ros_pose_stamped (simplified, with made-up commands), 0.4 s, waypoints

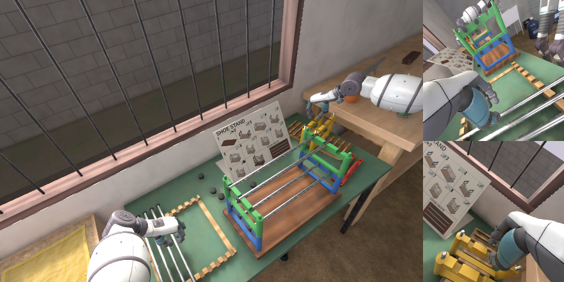R 796 -443 153, 3 1 -100, 98 20 3, 18, tips 21 39 153, 33 77 155, 9 78 154. L 666 476 70, 0 -4 -100, 0 100 -4, 18, tips 21 -39 153, 34 -77 155, 9 -77 155. Base. Camera 211 444 918, 68 -30 -67, -51 -85 -13
right_pose: {position: {x: 0.7960, y: -0.4431, z: 0.1534}, orientation: {x: 0.632, y: 0.775, z: 0.012, w: 0.009}}
right_gripper: {position: 0.0183}
right_thumb: {thumb_x: 0.0214, thumb_y: 0.0387, thumb_z: 0.1531}
right_index: {index_x: 0.0335, index_y: 0.0772, index_z: 0.1550}
right_middle: {middle_x: 0.0089, middle_y: 0.0776, middle_z: 0.1545}
left_pose: {position: {x: 0.6656, y: 0.4757, z: 0.0703}, orientation: {x: 0.002, y: -1.000, z: 0.020, w: 0.000}}
left_gripper: {position: 0.0181}
left_thumb: {thumb_x: 0.0213, thumb_y: -0.0387, thumb_z: 0.1534}
left_index: {index_x: 0.0340, index_y: -0.0772, index_z: 0.1548}
left_middle: {middle_x: 0.0087, middle_y: -0.0772, middle_z: 0.1546}
base: {forward: 0.0000, left: 0.0000, turn_left: 0.000}

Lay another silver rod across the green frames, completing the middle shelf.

right_pose: {position: {x: 0.7953, y: -0.4431, z: 0.1541}, orientation: {x: 0.630, y: 0.776, z: 0.015, w: 0.011}}
right_gripper: {position: 0.0188}
right_thumb: {thumb_x: 0.0218, thumb_y: 0.0379, thumb_z: 0.1532}
right_index: {index_x: 0.0335, index_y: 0.0773, index_z: 0.1550}
right_middle: {middle_x: 0.0091, middle_y: 0.0781, middle_z: 0.1547}
left_pose: {position: {x: 0.6656, y: 0.4759, z: 0.0563}, orientation: {x: 0.001, y: -1.000, z: 0.015, w: -0.001}}
left_gripper: {position: 0.0180}
left_thumb: {thumb_x: 0.0212, thumb_y: -0.0393, thumb_z: 0.1534}
left_index: {index_x: 0.0340, index_y: -0.0772, index_z: 0.1549}
left_middle: {middle_x: 0.0087, middle_y: -0.0771, middle_z: 0.1546}
base: {forward: -0.0003, left: 0.0007, turn_left: -0.001}
